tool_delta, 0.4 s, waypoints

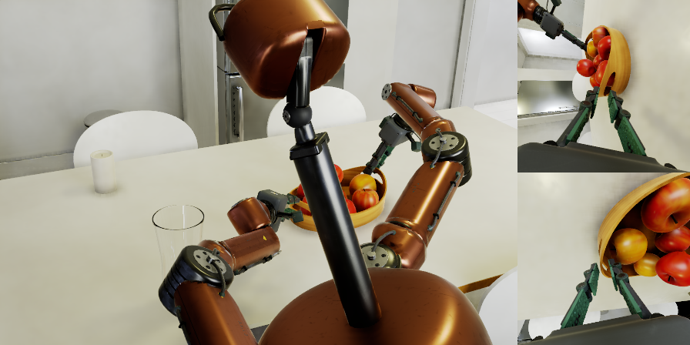R 342 797 1733, -36 89 27, -67 -4 -74, 24. L 86 786 1470, 41 34 85, -30 93 -24, 22. Camera 1618, 0 43 91, 100 0 0

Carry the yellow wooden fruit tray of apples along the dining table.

R500500501500500500476 L500500500500500500504
